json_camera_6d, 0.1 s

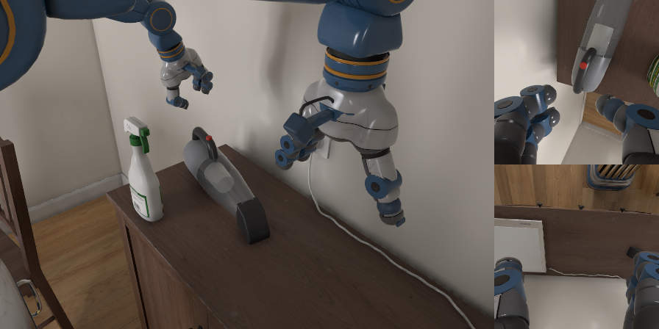R 103 13 472, 0 83 56, -64 -43 64, 115, tips 0 -72 116, 15 70 117, -15 70 117. L -136 -175 1017, 25 62 74, -61 70 -38, 41, tips 0 33 116, 15 -31 117, -15 -31 117. Camera 1511, 0 -83 -56
{"right": {"position": [0.103, 0.013, 0.472], "rotation": [-0.771, 0.351, -0.531, -0.637, -0.431, 0.639], "gripper": 0.115, "thumb": [0.000, -0.072, 0.116], "index": [0.015, 0.070, 0.117], "middle": [-0.015, 0.070, 0.117]}, "left": {"position": [-0.136, -0.175, 1.017], "rotation": [0.753, 0.360, -0.551, -0.609, 0.698, -0.377], "gripper": 0.041, "thumb": [0.000, 0.033, 0.116], "index": [0.015, -0.031, 0.117], "middle": [-0.015, -0.031, 0.117]}}

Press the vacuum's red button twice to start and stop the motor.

{"right": {"position": [0.103, 0.013, 0.472], "rotation": [-0.771, 0.352, -0.531, -0.637, -0.431, 0.639], "gripper": 0.115, "thumb": [0.000, -0.072, 0.116], "index": [0.015, 0.070, 0.117], "middle": [-0.015, 0.070, 0.117]}, "left": {"position": [-0.126, -0.164, 1.035], "rotation": [0.648, 0.438, -0.623, -0.701, 0.662, -0.264], "gripper": 0.042, "thumb": [0.000, 0.033, 0.116], "index": [0.015, -0.031, 0.118], "middle": [-0.015, -0.031, 0.118]}}
